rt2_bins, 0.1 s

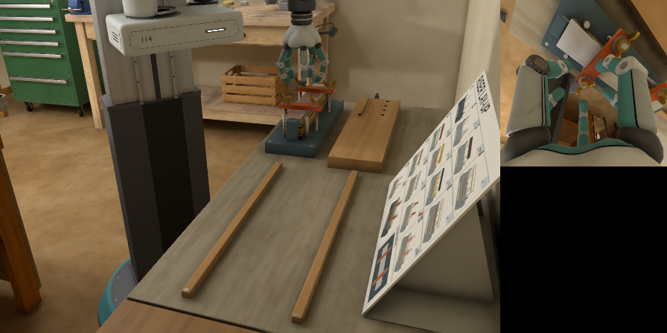R 191 378 101, 0 0 -100, 49 -87 0, 70, tips 0 -43 146, 41 -13 147, 25 35 147, -25 34 147, -41 -13 147. Camera 1382 -328 491, -82 37 -44, 43 90 -5

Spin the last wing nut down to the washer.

0 129 127 127 128 128 128 142 128 128 128 128 128 128 128 128 128 128 128 128 128 128 128
